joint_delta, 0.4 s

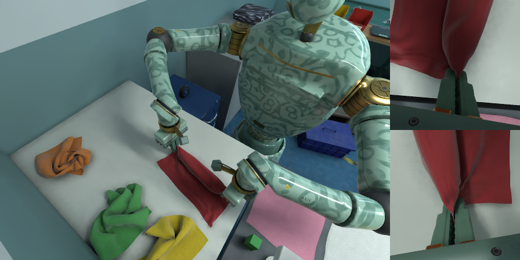R joints 110 36 -103 97 122 -89 -7, 548 -149 824, -1 10 -99, 100 5 0, 3. L joints 90 31 -75 100 117 -113 16, 532 107 825, 1 -11 -99, -100 -5 0, 3. Torso joints 190. Base. Camera 761 140 1405, -45 -41 -79, -71 71 4

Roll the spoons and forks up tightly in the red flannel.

R504503501505505496502498 L504503499507506498506498 B500500500
